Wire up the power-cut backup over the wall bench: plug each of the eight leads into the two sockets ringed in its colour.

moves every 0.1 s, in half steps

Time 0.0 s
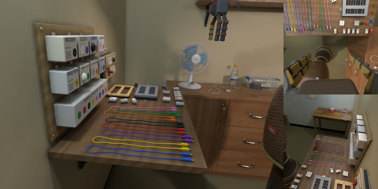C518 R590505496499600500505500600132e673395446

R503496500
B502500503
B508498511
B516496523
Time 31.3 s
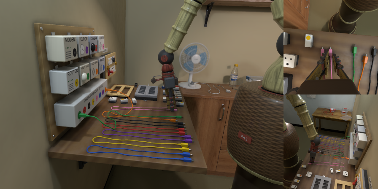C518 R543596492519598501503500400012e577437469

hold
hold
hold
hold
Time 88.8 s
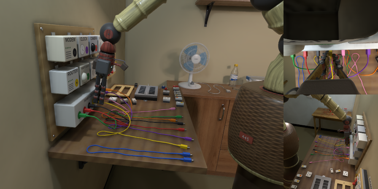C518 R455570442481598503509499600011e555445438

R493494500499500504500
R500494497498500503500
R504494498499500502500
R504494498
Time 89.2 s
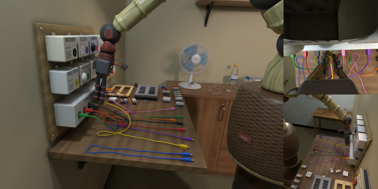C518 R455570442481598502509500600011e556443438

hold
hold
R504494498500500500510
R504494498500500500507
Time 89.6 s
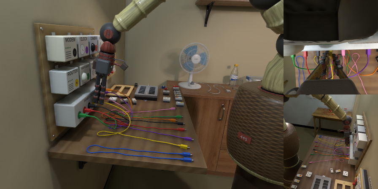C518 R455570442481598502509499600011e556443438

hold
hold
hold
hold
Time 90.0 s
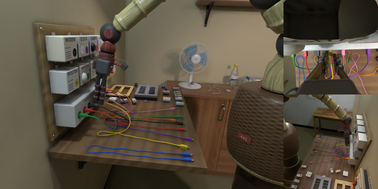C518 R455569442481598502509499600018e556442438

R504496498
hold
hold
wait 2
R508478499
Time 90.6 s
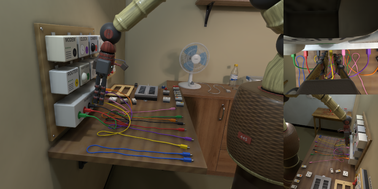C518 R455569442481598502509500600018e556442438

R517458498499496502500
R534438495499482502500
R553436492500466500500
R562446487500444500500
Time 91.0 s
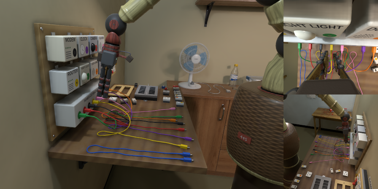C518 R461560441480598499497500600018e564433438

R567464480500424497500
R567480478500414497500
R565488476500412497500
R568494473498412499500
